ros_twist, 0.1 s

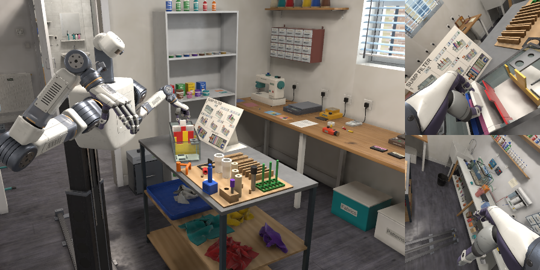R 320 -420 526, 0 0 -100, 100 0 0, 96, tips 15 -12 123, 21 106 124, 4 106 125, -13 107 122, -28 104 102. L 145 755 187, 0 -1 -100, -92 -38 1, 23, tips 14 -19 124, 15 -69 125, 6 -45 62, -10 -43 56, -22 -41 51. Base. Camera 852 -1395 869, -25 91 -33, 97 26 -1

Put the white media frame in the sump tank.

right_twist: {linear: {x: 0.000, y: 0.000, z: 0.000}, angular: {x: 0.00, y: 0.00, z: 0.00}}
right_gripper: {position: 0.096}
right_thumb: {thumb_x: 0.000, thumb_y: 0.000, thumb_z: 0.000}
right_index: {index_x: 0.000, index_y: 0.000, index_z: 0.000}
right_middle: {middle_x: 0.000, middle_y: 0.000, middle_z: 0.000}
right_ring: {ring_x: 0.000, ring_y: 0.000, ring_z: 0.000}
right_little: {little_x: 0.000, little_y: 0.000, little_z: 0.000}
left_twist: {linear: {x: 0.000, y: 0.003, z: -0.075}, angular: {x: 0.00, y: 0.00, z: 0.00}}
left_gripper: {position: 0.008}
left_thumb: {thumb_x: 0.000, thumb_y: 0.000, thumb_z: 0.000}
left_index: {index_x: 0.000, index_y: 0.000, index_z: 0.000}
left_middle: {middle_x: 0.000, middle_y: 0.000, middle_z: 0.000}
left_ring: {ring_x: 0.000, ring_y: 0.000, ring_z: 0.000}
left_little: {little_x: 0.000, little_y: 0.000, little_z: 0.000}
cmd_vel: {linear: {x: 0.000, y: 0.000}, angular: {z: 0.00}}
